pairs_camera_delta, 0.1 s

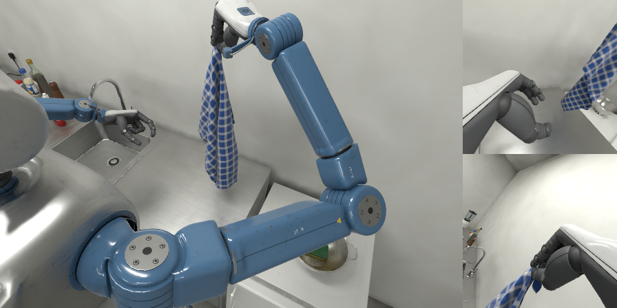R -41 -350 795, -35 9 93, -35 -94 -4, 0, tips 21 48 175, 33 65 176, 9 66 177, -15 61 80, -31 59 72. L -400 -78 1200, 63 77 9, -61 56 -56, 60, tips 21 -26 177, 34 -107 178, 9 -107 178, -14 -57 94, -30 -56 84. Camera 1149, 3 -69 -72

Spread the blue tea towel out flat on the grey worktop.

R: position x=+0 y=-7 z=-7 rotation rx=+0.6 ry=+0.3 rz=+1.0 grip=+1 thumb thumb_x=+3 thumb_y=+28 thumb_z=-11 index index_x=-4 index_y=-11 index_z=-5 middle middle_x=-2 middle_y=-12 middle_z=-7 ring ring_x=+0 ring_y=+1 ring_z=+0 little little_x=+1 little_y=+0 little_z=+1 | L: position x=+1 y=+0 z=-2 rotation rx=-1.0 ry=-0.7 rz=-0.7 grip=+1 thumb thumb_x=+0 thumb_y=+0 thumb_z=+0 index index_x=+0 index_y=+0 index_z=+0 ring ring_x=+0 ring_y=+0 ring_z=-1 little little_x=+0 little_y=+0 little_z=+0
